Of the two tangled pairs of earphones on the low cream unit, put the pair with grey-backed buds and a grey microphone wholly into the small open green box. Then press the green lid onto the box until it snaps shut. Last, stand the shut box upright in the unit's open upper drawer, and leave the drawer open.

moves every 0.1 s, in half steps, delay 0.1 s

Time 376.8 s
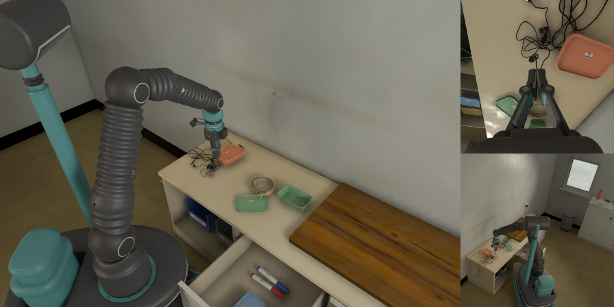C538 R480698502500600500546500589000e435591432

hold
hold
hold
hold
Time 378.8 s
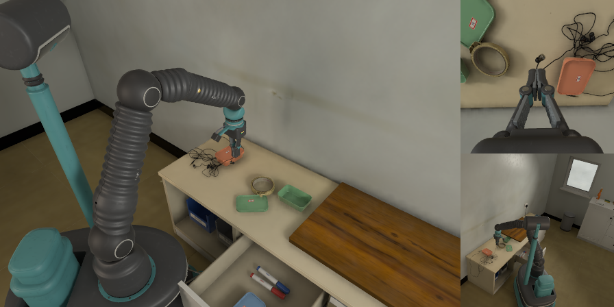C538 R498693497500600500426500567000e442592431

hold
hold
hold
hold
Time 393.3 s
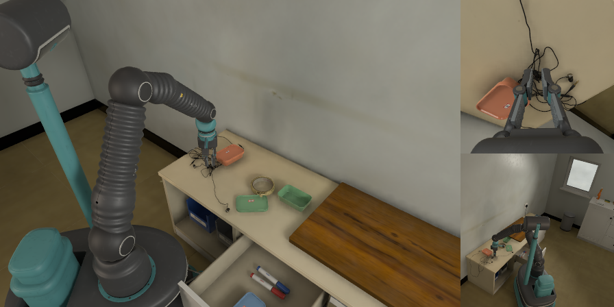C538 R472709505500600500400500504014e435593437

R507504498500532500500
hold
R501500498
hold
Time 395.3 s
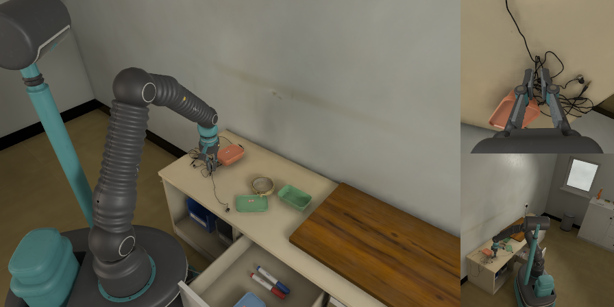C538 R473714504500600500402500518011e437594439

hold
hold
hold
hold
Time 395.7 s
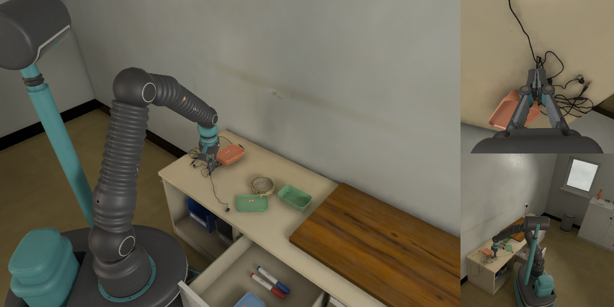C538 R473714504500600500402500518000e437594439

hold
hold
R500502500
hold
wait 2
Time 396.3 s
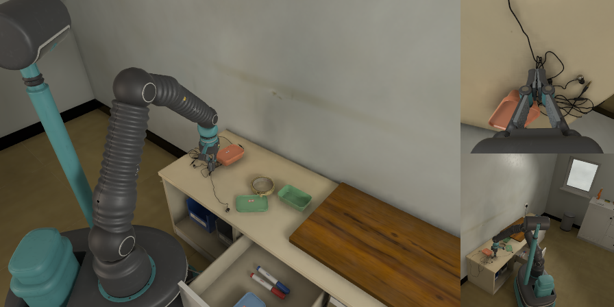C538 R473715504500600500402500518000e437595439

hold
hold
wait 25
R504494498500490500500
R507490498500478500500
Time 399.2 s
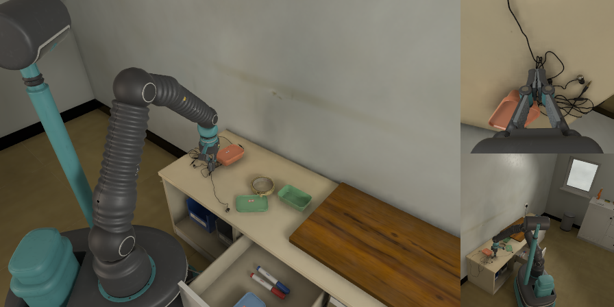C538 R473715504500600500402500518000e437595439

R511488499500470500500
R513490500500466500500
R514492501500464500500
R516494502500464500500
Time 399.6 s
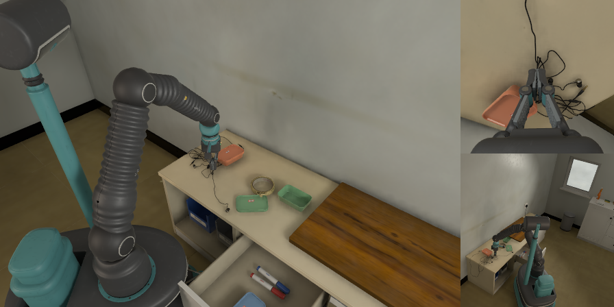C538 R475713504500600500400500499000e438594438

R516498502500468500500
R514502501500474500500
R507502500500484500500
R503500500
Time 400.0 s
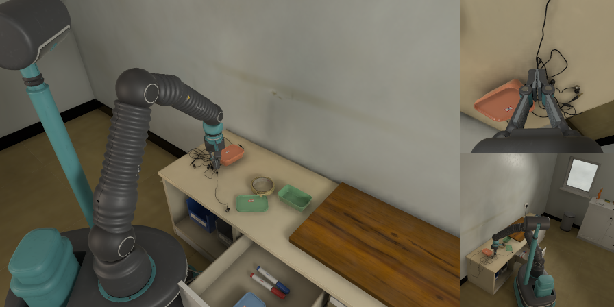C538 R479712504500600500403500476000e439595439

hold
hold
hold
hold
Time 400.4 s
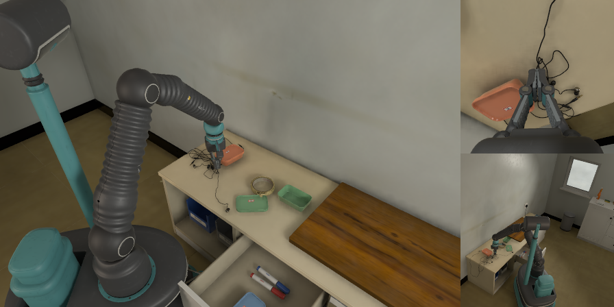C538 R479712504500600500404500473000e439595439

hold
hold
hold
hold
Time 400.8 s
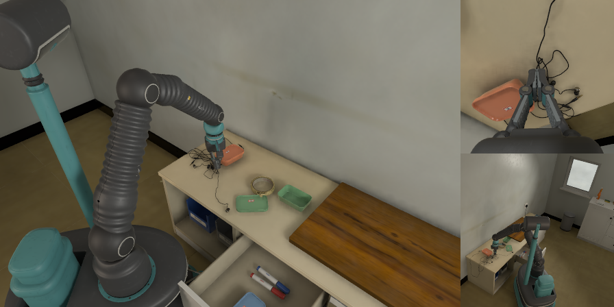C538 R479712504500600500404500473000e439595439

hold
hold
hold
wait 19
R506500499500484500500
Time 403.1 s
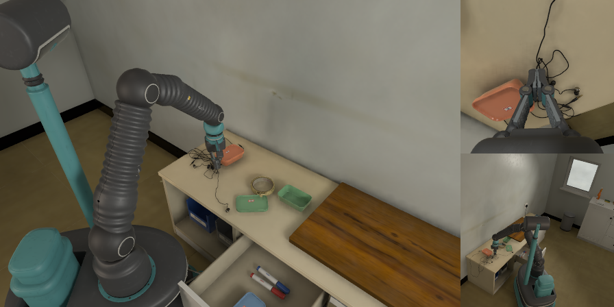C538 R479712504500600500404500473000e439595439

R512500497500466500500
R519500495500452500500
R521500496500444500500
R521502496500440500500
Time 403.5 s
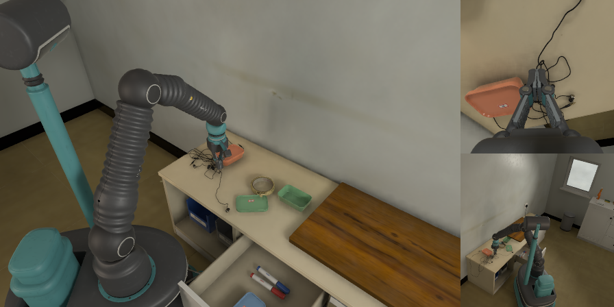C538 R482712503500600500414500449000e440595439

R520502497500442500500
R517502501501448498500
R513502503501458498500
R509502502500476500500
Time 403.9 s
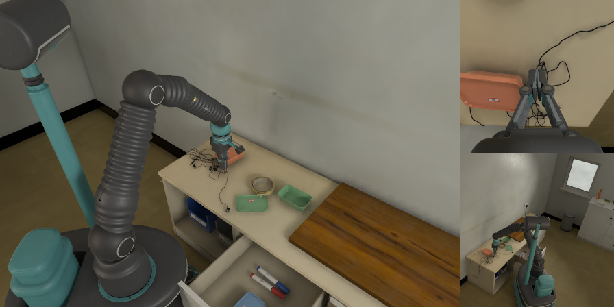C538 R486713503500600500441500419000e442596439

hold
hold
hold
hold
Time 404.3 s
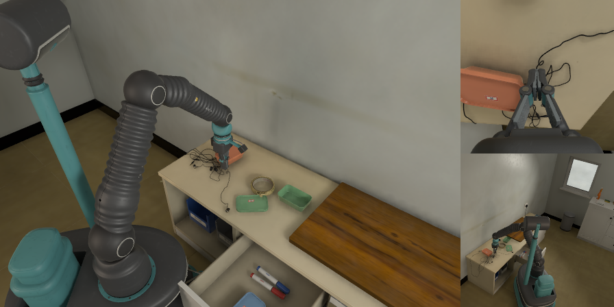C538 R486713503500600500446500416000e443597440

hold
hold
hold
hold
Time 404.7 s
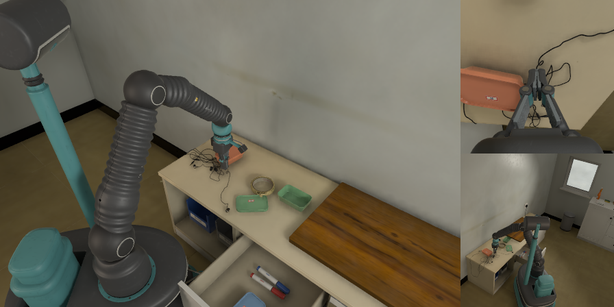C538 R486713503500600500446500416000e443597440

R500500500500500500512
hold
hold
hold
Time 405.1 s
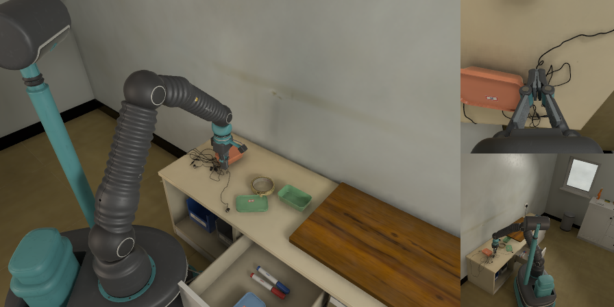C538 R486713503500600500446500416000e443597440

hold
hold
R498496499
R498482499
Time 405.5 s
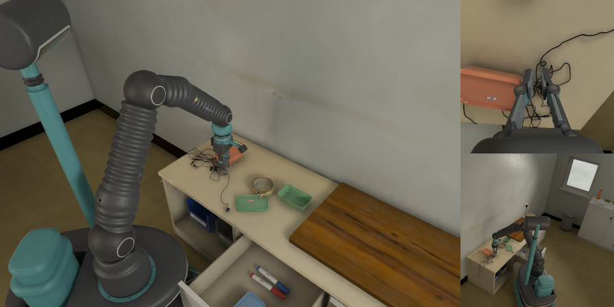C538 R486713503500600500446500416012e443597440

R498474499500496500540
R487482497500484500540
R472496496500472500540
R461502495500460500500
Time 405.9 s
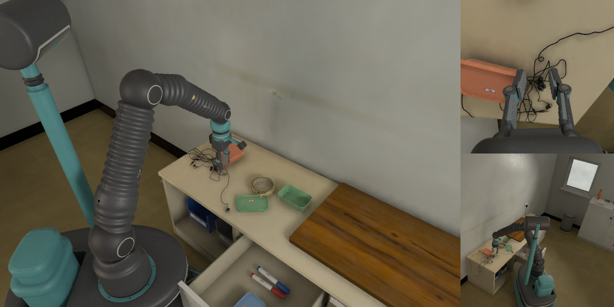C538 R484709503500600500453500412047e441595438

R456504494500452500500
R454506495500450500500
R454504495500452500500
R459504494500458500500
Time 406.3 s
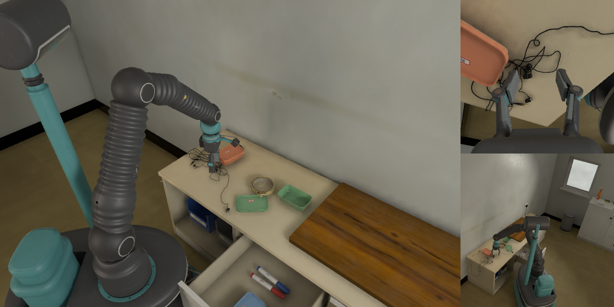C538 R475710502500600500485500401060e437593436

R469502494500466500500
R484500498500482500500
hold
hold
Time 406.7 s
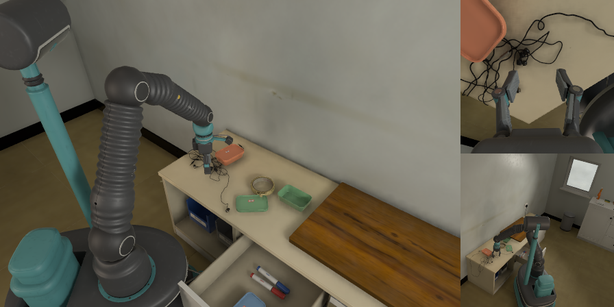C538 R470711501501600500505500400060e434592435

R499500502499498502470
R486502512500486500500
R473504525500472500500
R465502536500460500500
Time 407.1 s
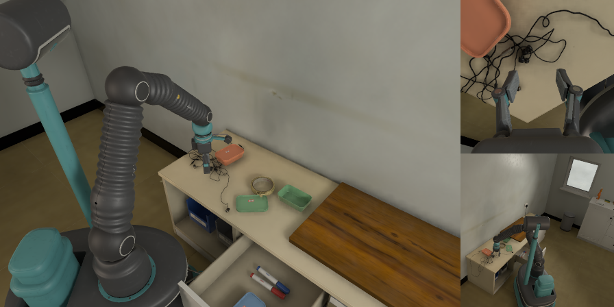C538 R468711503500600500511500401060e434592436

R461502541502454501500
R462502539502458501500
R468504531500466500500
R481502518500480500500
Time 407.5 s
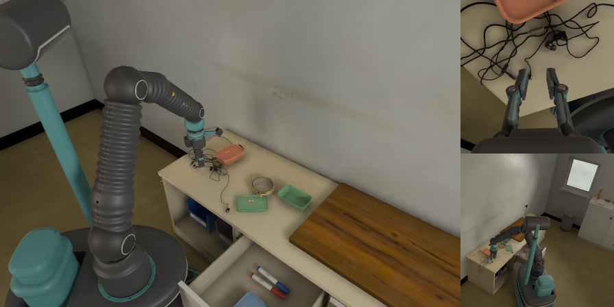C538 R460712511500600500541500409030e431594440

R494500505502492501500
hold
hold
R503504502500494500480
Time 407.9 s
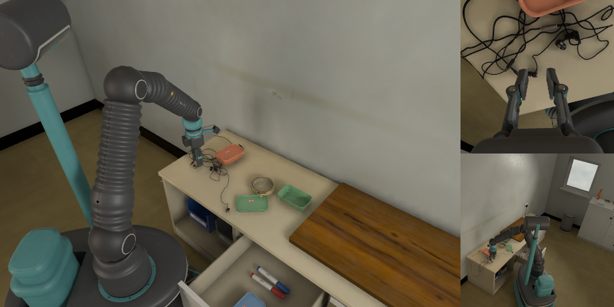C538 R459712512500600500546500411030e431594442

R506508505500488500500
R510510507500482500500
R510510507500480500500
R510510507500484500500
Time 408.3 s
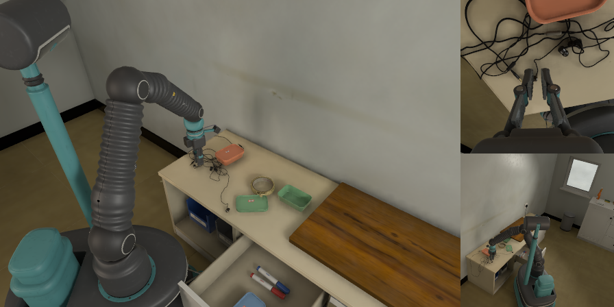C538 R460714513500600500555500416010e431595443

R509508505500488500500
hold
hold
hold
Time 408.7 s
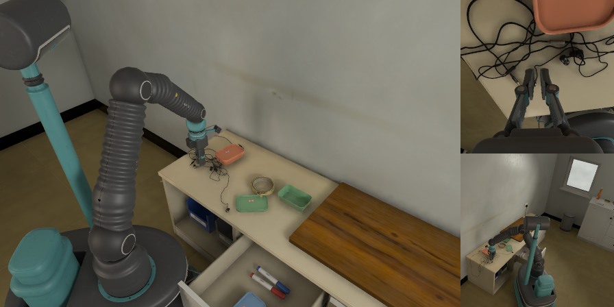C538 R462715514500600500561500421010e433596445

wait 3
R500508500
R500516500
R500520500
R500516500
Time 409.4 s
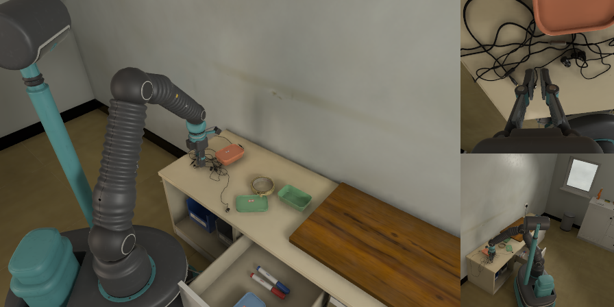C538 R461717514500600500561500421010e433597446

hold
R500502500
hold
R500502500500500500490
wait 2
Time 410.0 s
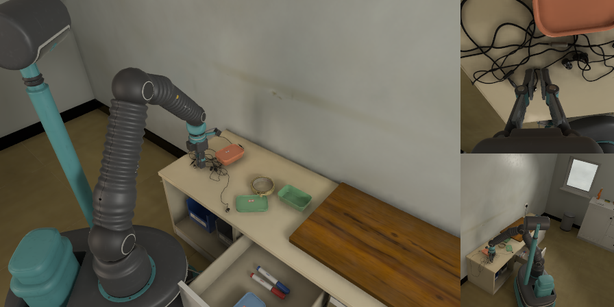C538 R461719514500600500561500420010e433598447

hold
hold
hold
hold
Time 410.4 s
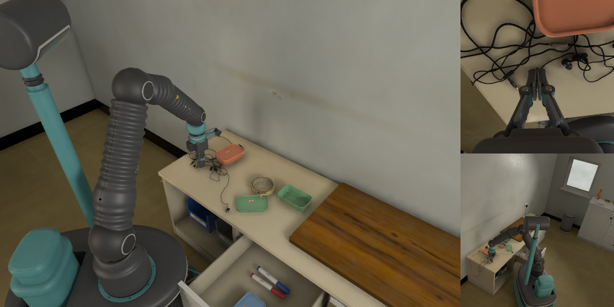C538 R462719514500600500561500421000e433598447

hold
hold
hold
hold
R499480494
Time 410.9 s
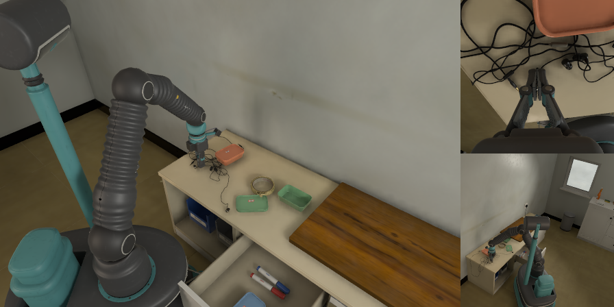C538 R462719514500600500561500421000e433598447

R500458490
R500442487
R499440484
R499440479
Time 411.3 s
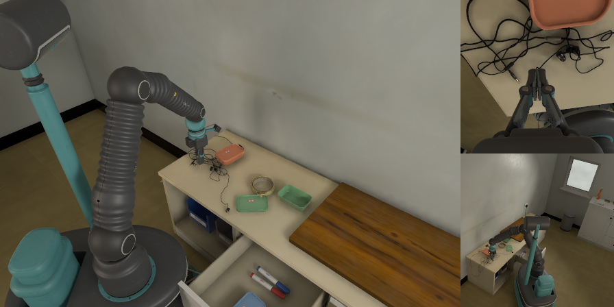C538 R461712513500600500561500421000e432595442

R500442470
R499446452
R497448435
R496450424
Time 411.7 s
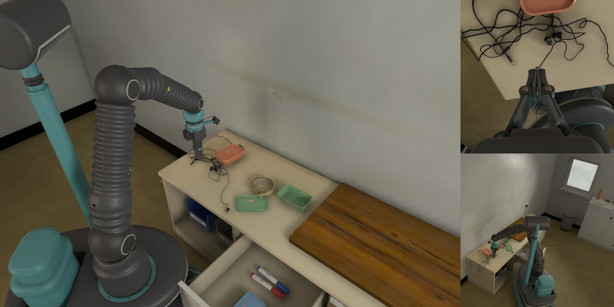C538 R461699506500600500561500421000e428589431

R498454420
R508458420
R521462423
R535468428
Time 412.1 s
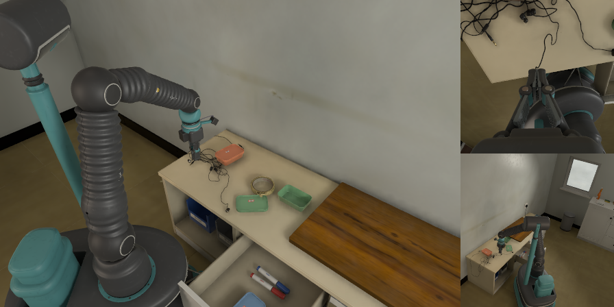C538 R461690490500600501561500421000e423583415

R546474434
R553478440
R557482445
R550488455
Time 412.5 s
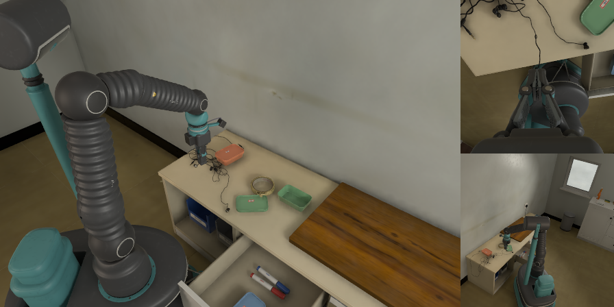C538 R470683475500600501561501420000e420582405

R540490465
R522494481
R509498495
hold
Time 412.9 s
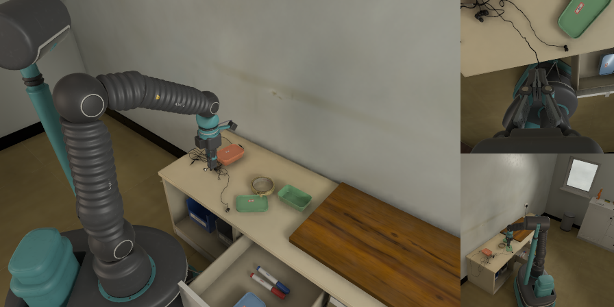C538 R478681468500600500561500421000e420582403

hold
hold
hold
hold
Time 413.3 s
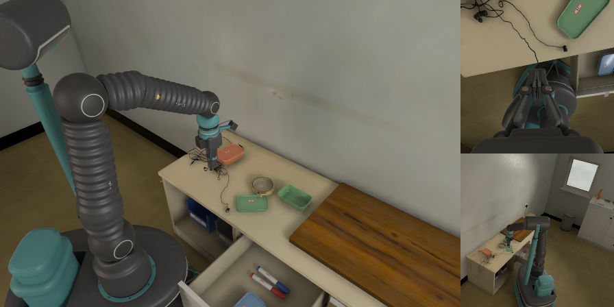C538 R479681468500600500561500421000e420582403

hold
hold
hold
hold
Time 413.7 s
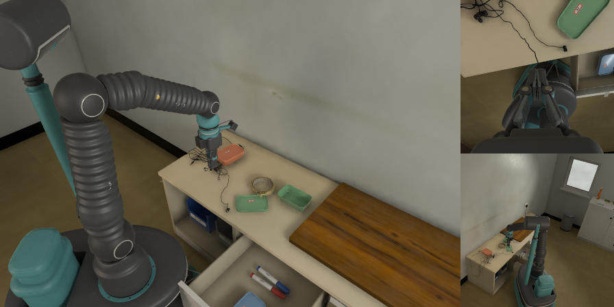C538 R479681468500600500561500421000e420582403

hold
hold
R528506496500508500500
R556514493500516500500
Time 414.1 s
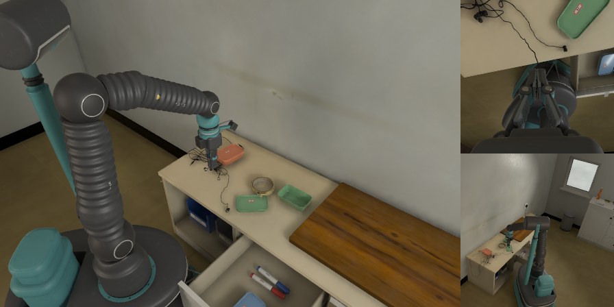C538 R479681468500600500561500421000e420582403

R577520491500522500500
R585520492500524500500
R588518500500526500500
R588514510500526500500
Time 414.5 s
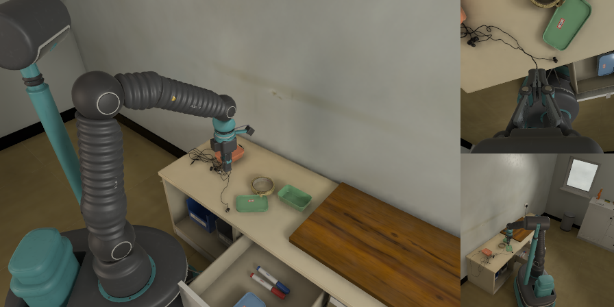C538 R493685466499600500549500413000e429583409

R583508526500520497500
R578500537500512497500
R569494548500508497500
R560490553500508500500
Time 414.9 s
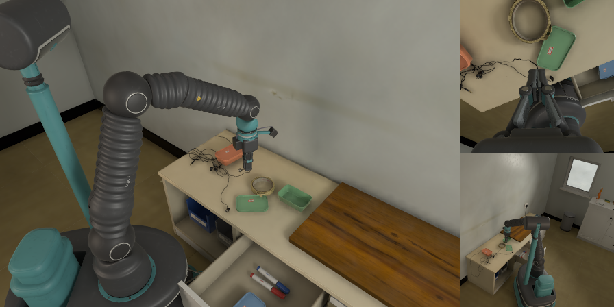C538 R511687471500600500535500407000e442588417

R535476560500508500500
R509458560
R477444553501502498500
R456438544
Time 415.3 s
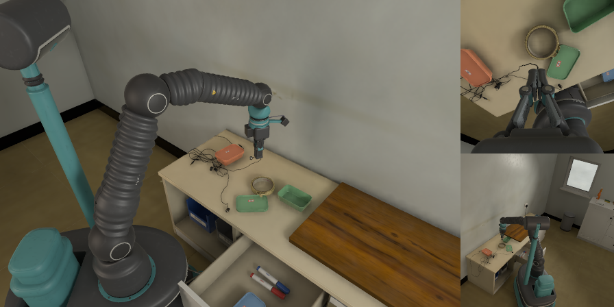C538 R519681483500600499531500405000e449592425

R446434541
R447438540
R454446533
R463458525
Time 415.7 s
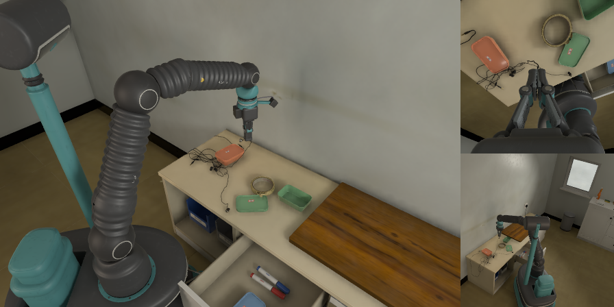C538 R509668492500600500530500405000e442590425

R479478514
hold
hold
hold
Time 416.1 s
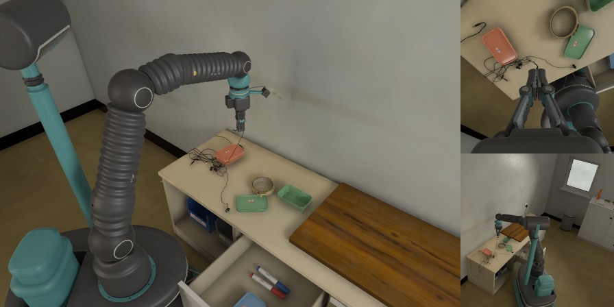C538 R504663496500600500530500405000e440589425

hold
R479492511
R453482525
R432474536
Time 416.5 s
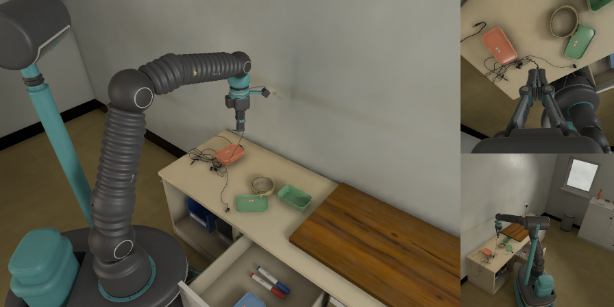C538 R502662496500600500530500405000e439589425

R424472540
R417472542
R414476540
R410488532500494500500
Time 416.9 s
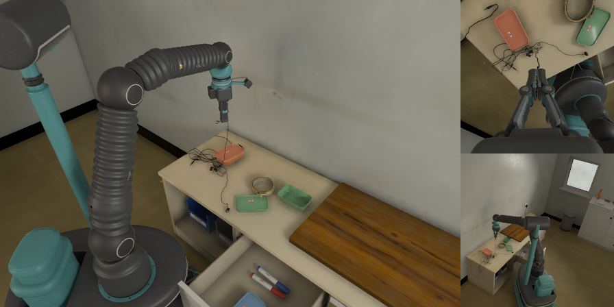C538 R487657505500600500530500405000e433588425

R407500522500488500500
R406512511502482501500
R406524501500480503500
R408532495500478503500
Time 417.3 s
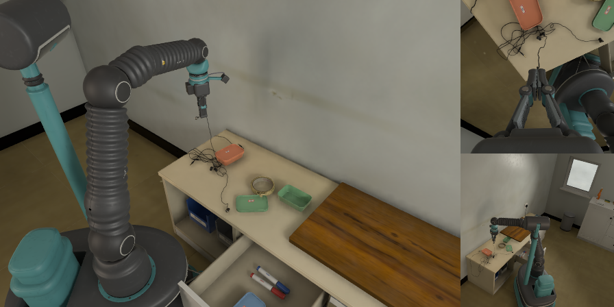C538 R467656510501600500538500407000e426586423

R410536492500478500500
R415540483500476500500
R422548473499476502500
R434554462500476503500
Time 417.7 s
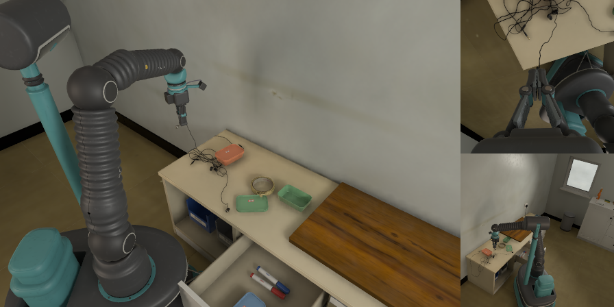C538 R448664508501600500552499415000e419584418

R443560453502476501500
R453564446502474501500
R461570445500474500500
R479574449499482502500
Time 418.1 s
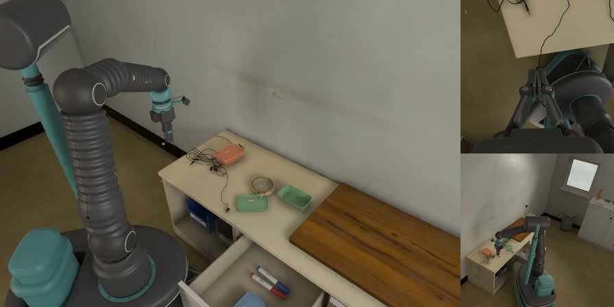C538 R436677499500600500567500426000e416582411

R495574454499490502500
R514574458
R526574462500498500500
R537572468
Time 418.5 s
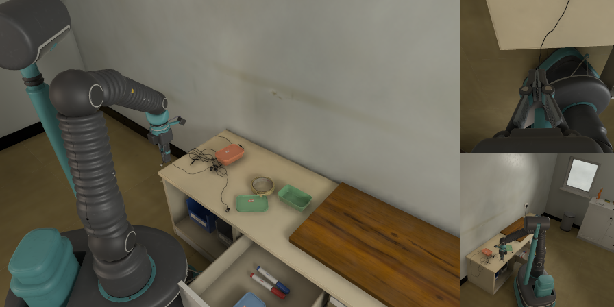C538 R434692489500600500574500432000e415582410

R542568472
R545558477500502500500
R546550483
R549544489501504498500
